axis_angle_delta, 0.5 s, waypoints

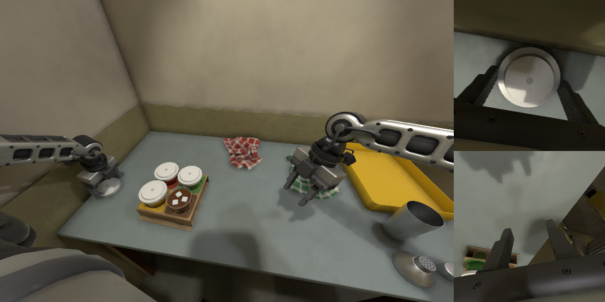R 422 -45 157, -23 20 -95, -66 -75 1, 48. L 282 615 21, -4 21 -98, 98 19 0, 87. Base. Camera 118 33 532, 69 29 -66, 39 -92 0

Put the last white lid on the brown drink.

right position: 0.0 -0.1 0.0; rotation: -0.17 -0.92 0.36 0.2
left position: 0.7 -5.2 8.2; rotation: 0.04 -0.03 -1.00 5.7; gripper: 8.3
base: 0.0 0.0 0.0
